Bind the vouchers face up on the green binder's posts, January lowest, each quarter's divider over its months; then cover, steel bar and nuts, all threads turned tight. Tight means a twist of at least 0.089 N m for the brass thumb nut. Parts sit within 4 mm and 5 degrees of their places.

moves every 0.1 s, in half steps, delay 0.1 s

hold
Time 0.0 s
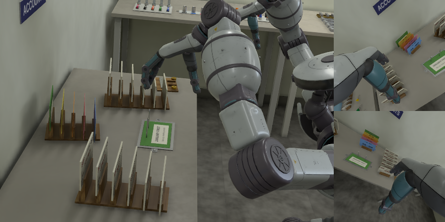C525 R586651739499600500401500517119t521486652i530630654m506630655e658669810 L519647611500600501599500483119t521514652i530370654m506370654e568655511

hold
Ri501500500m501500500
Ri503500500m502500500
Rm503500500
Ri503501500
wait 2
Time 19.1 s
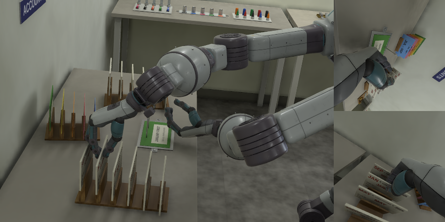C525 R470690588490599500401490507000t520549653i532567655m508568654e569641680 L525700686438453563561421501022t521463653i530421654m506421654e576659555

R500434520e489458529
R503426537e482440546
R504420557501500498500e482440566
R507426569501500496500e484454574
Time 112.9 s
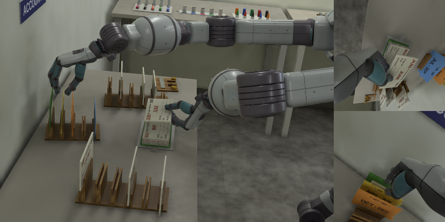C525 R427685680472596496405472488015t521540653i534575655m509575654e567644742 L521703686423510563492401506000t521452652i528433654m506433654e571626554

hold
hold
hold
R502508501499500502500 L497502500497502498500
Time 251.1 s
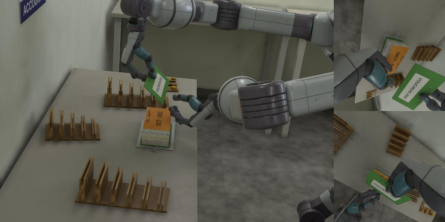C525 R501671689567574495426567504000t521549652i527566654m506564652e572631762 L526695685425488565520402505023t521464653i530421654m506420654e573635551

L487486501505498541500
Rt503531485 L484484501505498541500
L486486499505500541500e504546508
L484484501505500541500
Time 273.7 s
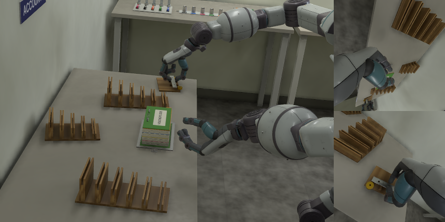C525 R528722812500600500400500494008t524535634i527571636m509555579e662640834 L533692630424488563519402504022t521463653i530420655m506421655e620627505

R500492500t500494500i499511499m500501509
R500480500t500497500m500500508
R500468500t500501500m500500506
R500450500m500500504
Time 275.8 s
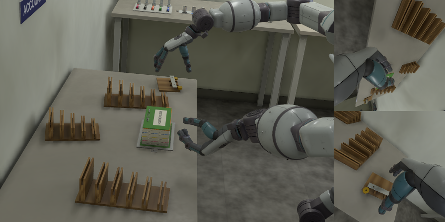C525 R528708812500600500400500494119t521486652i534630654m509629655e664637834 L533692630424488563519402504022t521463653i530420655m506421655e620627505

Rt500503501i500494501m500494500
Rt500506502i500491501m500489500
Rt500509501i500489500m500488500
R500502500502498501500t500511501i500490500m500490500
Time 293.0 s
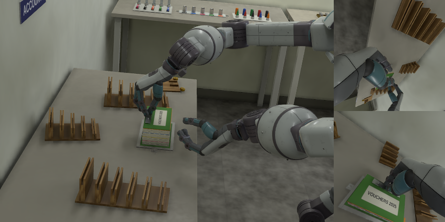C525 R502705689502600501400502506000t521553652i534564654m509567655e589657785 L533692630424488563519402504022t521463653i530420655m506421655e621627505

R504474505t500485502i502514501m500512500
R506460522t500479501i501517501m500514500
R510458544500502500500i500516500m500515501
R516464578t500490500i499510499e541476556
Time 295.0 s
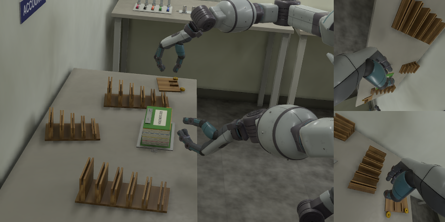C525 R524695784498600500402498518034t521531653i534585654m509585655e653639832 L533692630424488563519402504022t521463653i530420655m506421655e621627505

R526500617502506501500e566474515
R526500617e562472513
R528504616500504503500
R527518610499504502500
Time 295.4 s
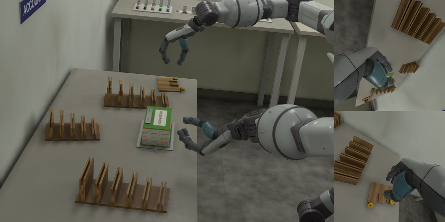C525 R529695808497600501402497521034t521531653i534585654m509585655e666635835 L533692630424488563519402504022t521463653i530420655m506421655e621627505

R524534596499504502500
R516556570500504500500
R508566540
R503556517
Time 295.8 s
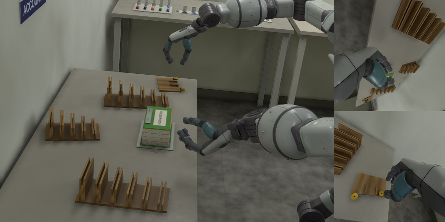C525 R532704823497600500403497523034t521531653i534585654m509585655e671634835 L533692630424488563519402504022t521463653i530420655m506421655e621627505

R502536504
R501516498
hold
hold
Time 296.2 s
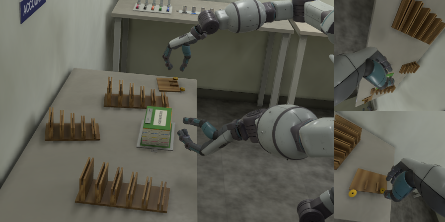C525 R533709823497600501403497523034t521531653i534585654m509585655e671635835 L533692630424488563519402504022t521463653i530420655m506421655e621627505

hold
R500514497
R500528497
R502546497
R501552498
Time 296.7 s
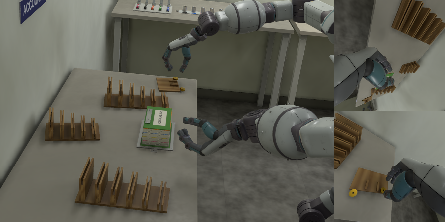C525 R533712823497600501403497523034t521531653i534585654m509585655e670636835 L533692630424488563519402504022t521463653i530420655m506421655e621627505

R501550498
R500538500
R501524498
R500512500
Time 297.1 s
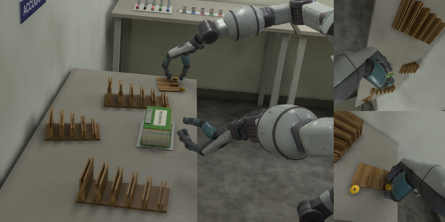C525 R533721823497600501403497523034t521531653i534585654m509585655e668638835 L533692630424488563519402504022t521463653i530420655m506421655e621627505

R501508498m500501500
hold
hold
Ri500500501
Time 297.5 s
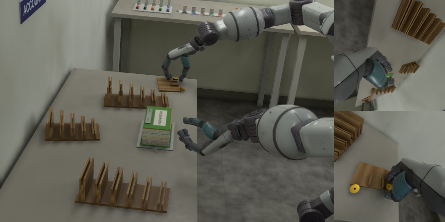C525 R533722823496600501403496523034t521531653i534585654m509585654e669638835 L533692630424488563519402504022t521463653i530420655m506421655e621627505

Rm500502501
Rt500504500i500499501m500498501
Rt500505500i500495500m500496500
Ri500494500m500495500
Rt500504500i500494500m500495500
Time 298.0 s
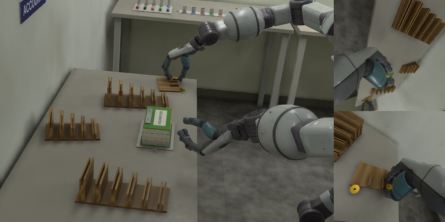C525 R532721823496600501403496523026t522535653i534582655m509582654e669638835 L533692630424488563519402504022t521463653i530420655m506421655e621627505

Rt500504500i500494500m500495500
Rt500504500i500494500m500495500
Rt500504500i500494500m500495500
Rt500504500i500493500m500495500
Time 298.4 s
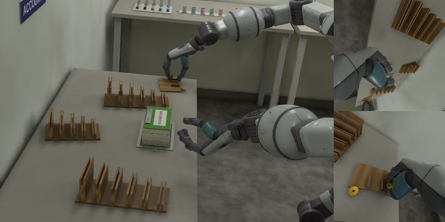C525 R532721823496600501403496523017t522539653i534576655m509576655e669638835 L533692630424488563519402504022t521463653i530420655m506421655e621627505

Rt500499500i500498499m500495500
Rt500504499i499497499m500499499
Rt501509497i499496498m500498498
Rt501514496i499494498m500497498
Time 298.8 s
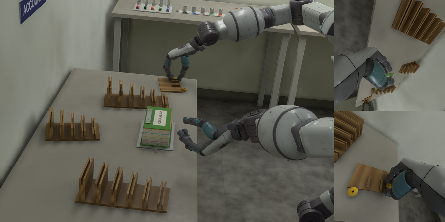C525 R532721823496600501403496523016t521538653i534575655m509574654e669638835 L533692630424488563519402504022t521463653i530420655m506421655e621627505

R502508501
R502504501i499493498m500496498
R502494501
R500480500
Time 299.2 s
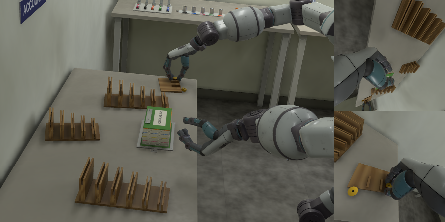C525 R533721823496600501403496523014t521540653i534574655m509574654e669638835 L533692630424488563519402504022t521463653i530420655m506421655e621627505

R500468500
R500464500
R500474500
R500488500
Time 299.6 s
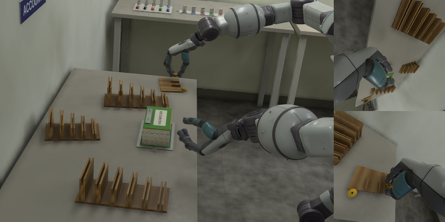C525 R533715823497600501403496523014t521540653i534574655m509574654e670637835 L533692630424488563519402504022t521463653i530420655m506421655e621627505

hold
hold
hold
R500484500
R500464497
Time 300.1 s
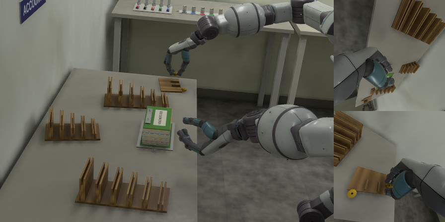C525 R533715823497600501403497523014t521540653i534574655m509574654e670636835 L533692630424488563519402504022t521463653i530420655m506421655e621627505

R497432490
R495414477
R489414447500498500500
R481434420e474494499
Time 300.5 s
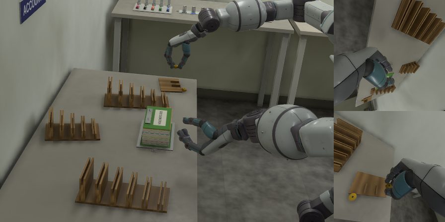C525 R532701820496600501403496523014t521540653i534574655m509574654e671634835 L533692630424488563519402504022t521463653i530420655m506421655e621627505

R474464395501496498500
R473484387501496498500
R474500383500494497500
R475500384
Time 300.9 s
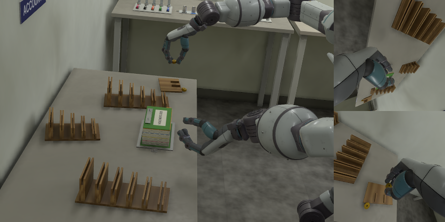C525 R528695799497600501402497521014t521540653i534574655m509574654e661636834 L533692630424488563519402504022t521463653i530420655m506421655e620627505

R475500384498496499500t502512497m499495498
R476500382500496500500e430520481
R474500383500496500500e425518478
R474498383498496499500e421520473
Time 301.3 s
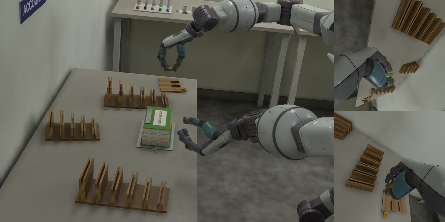C525 R523695776498600501402498518013t522540653i534574655m509574654e647641830 L533692630424488563519402504022t521463653i530420655m506421655e621627505

R474500383498496499500e419524469
R475500384500494500500e418524463
R476502382500494500500t502509498m500496499e416522459
R475498384t502510497e415518457
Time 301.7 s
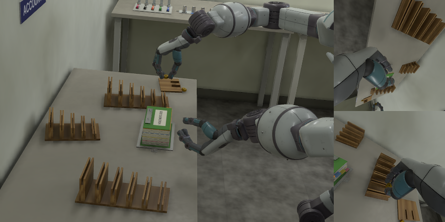C525 R518695752498600501401498515013t522540653i534574655m508574654e630645823 L533692630424488563519402504022t521463653i530420655m506421655e620627505

R474500383498496499500t502508498i499495499m500497499
R474500383
R474500383500496500500t501508498
R475500384500496500500e416514435
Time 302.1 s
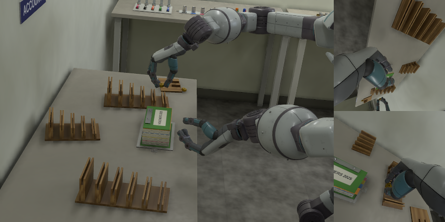C525 R513695729499600500401499513014t523540653i534575655m509574654e613650811 L533692630424488563519402504022t521463653i530420655m506421655e621627505

R475500384500494500500e417508430
R475498384e419508427
R476502382500496500500e421512421
R476500382500496500500e425510419
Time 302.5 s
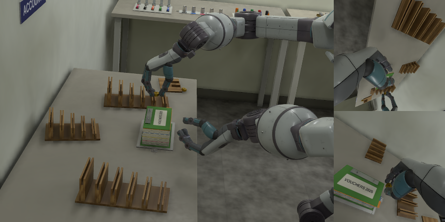C525 R508695706499600500400499510014t522540653i534574655m509574654e597652797 L533692630424488563519402504022t521463653i530420655m506421655e620627505

R476506386500496500500e432512417
R479512396498496499500e441514421
R484516420e458512438
R489514447500498500500
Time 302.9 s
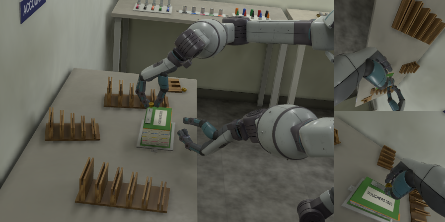C525 R504696684500600500400500507014t522540653i534574655m509574654e585654781 L533692630423488563519402504022t521463653i530420655m506421655e620627505

R495508477
hold
hold
R500500500t500508498
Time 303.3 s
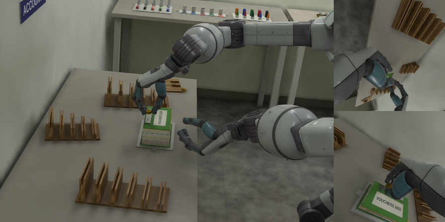C525 R503698679500600500400500506014t522540653i534574655m509574654e584655778 L533692630424488563519402504022t521463653i530420655m506421655e620627505

hold
hold
R500504500
R502510501
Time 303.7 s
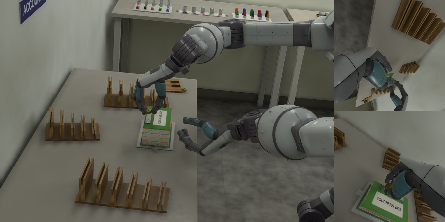C525 R503698679500600500400500506014t522540653i534574655m509575654e584655778 L533692630424488563519402504022t521463653i530420655m506421655e621627505

R502516501
R500520500
R500518500500502500500
R500516500500506500500
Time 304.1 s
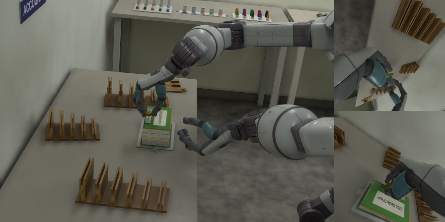C525 R503701679500600500400500506014t522540653i534574655m509575654e584657778 L533692630424488563519402504022t521463653i530420655m506421655e621627505

R502510501500518500500
R502506501500530500500
R501502498500536500500e484504474
R501502498500538500500t500509498i498494498m500496499
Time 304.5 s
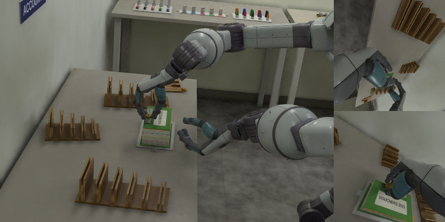C525 R503703679500600500402500520014t522540653i534574655m509575654e583659775 L533692630424488563519402504022t521463653i530420655m506421655e621627505

R502502497500538500500t500510497i498493497m500496498
R501502496501538498500t501511497m500495498
R499502494503538500500
R498502496503538500500e480504456
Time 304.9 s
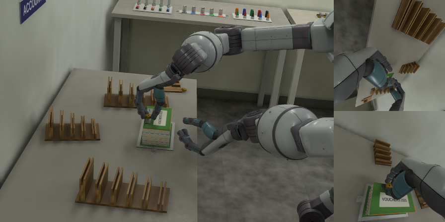C525 R503703679500600499411500545014t521540653i534574655m509575654e579661767 L533692630424488563519402504022t521463653i530420655m506421655e620627505

R497504498501540498500i499493498
R497502500501540498500
R499504502501538498500e481492464
R500502500503538500500e478472469
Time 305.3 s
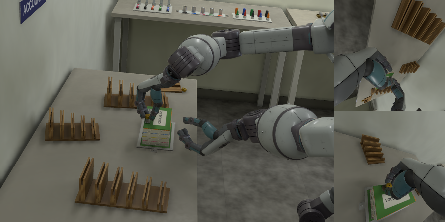C525 R503703679500600500426500567013t521540653i534574655m509575654e576661760 L533692630424488563519402504022t521463653i530420655m506421655e620627505

R502500501503538500500e477464471
R503500500500538500500e479466470
R501500498500534500500e481466472
R501500498501528498500e483468473
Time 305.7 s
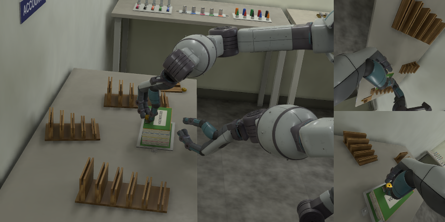C525 R503704679499600500446500584013t521540653i534574655m509575654e572654755 L533692630424488563519402504022t521463653i530420655m506421655e621627505

R501500498501518498500
Rt501509498i499494499m500496499
R501500498t501510497i498493498m500495498
Rt501511497
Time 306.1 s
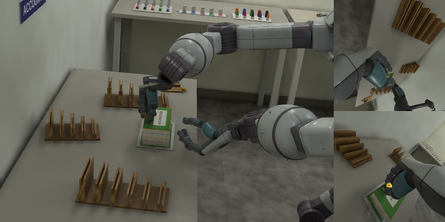C525 R503704679500600500456500590014t522541653i534574655m509575654e571652752 L533692630424488563519402504022t521463653i530420655m506421655e621627505

R501500498
R500500500t501505499i499496499m500497499e499490504
R499500502500496500500t500499500i501500500m500500501e498480506
R498502503500494500500m500501500e500482510
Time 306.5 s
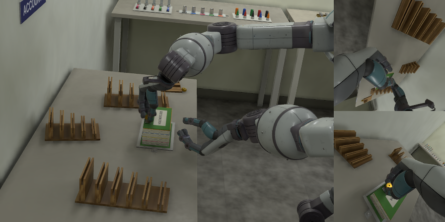C525 R502704679500600500455499589015t521540653i534574655m509575655e571650753 L533692630424488563519402504022t521463653i530420655m506421655e621627505

R498506503498494499500i500501500m500501500e501492508
R496508499498488499500t500500499i500502500m500502500
R489506495500474500500t500499500m500502500
R483502486500464500500t500496500i500505500m500506500
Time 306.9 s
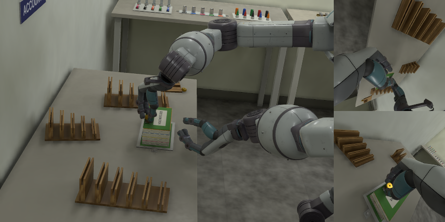C525 R502705679500600500447500585018t521538653i534576655m509576654e571649755 L533692630424488563519402504022t521463653i530420655m506421655e621627505

R477502474499460502500t500495500i499506499m500507500
R485502467499460502500m500507500
R500502466499458502500t500499500i500502500m500503500e502488511
R518498488497458500500t500501500m500499500e514486539
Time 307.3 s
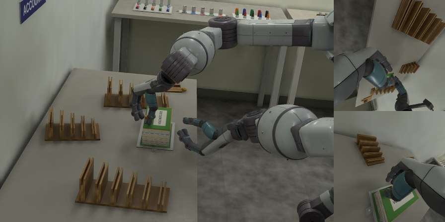C525 R499705673500600501425500567029t521533653i534582654m509584654e571647756 L533692630424488563519402504022t521463653i530420655m506421655e621627505

R533498526497460500500e530486575
R538498560497460500500
R539500572497460500500m500496499
R517498559500460500500m500495499
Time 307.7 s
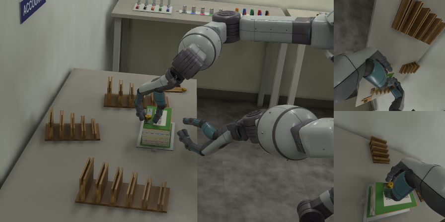C525 R505705681499600500410499543031t521534653i535583655m510587656e578645773 L533692630424488563519402504022t521463653i530420655m506421655e621627505

R479500532500460500500i499498499m499492498e528488550
R461500496498460499500i499498499m499491497
R469500468498462499500m500496499
R486502448498468499500m500501500
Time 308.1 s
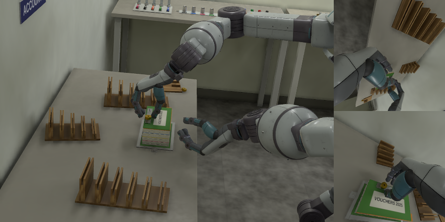C525 R501705682500600500401500517026t520534653i534581654m509579653e582643779 L533692630424488563519402504022t521463653i530420655m506421655e621627505

R489500443500478500500m500502501
R500500448499488502500t504505500m500502501e482498470
R522502462
R536500491t501502500
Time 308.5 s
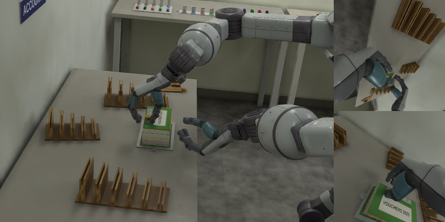C525 R501705672500600500400500506025t522535653i533581654m509581655e579643774 L533692630424488563519402504022t521463653i530420655m506421655e621627505

R524500535
R508498567t499499500
R506502581e538492560
R496502561m499495498
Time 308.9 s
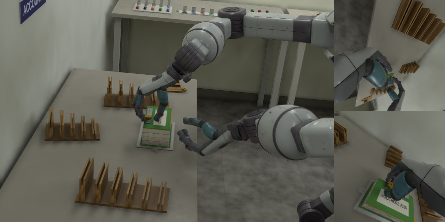C525 R505705682499600500400499506028t521535653i534585655m509582655e584643783 L533692630424488563519402504022t521463653i530420655m506421655e621627505

R471500526m500499500
R466500485i500498500
R479500458501500498500
R494502447
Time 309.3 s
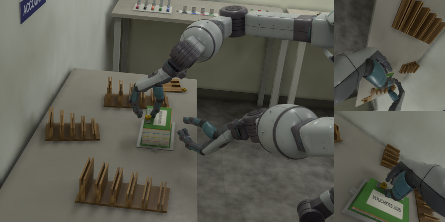C525 R500705682500600500400500506027t519533653i534581654m509581655e583643781 L533692630424488563519402504022t521463653i530420655m506421655e621627505

R494500444t502501500e471496455
R501500451t504505499
R522498462t503505499
R537502492t501502500
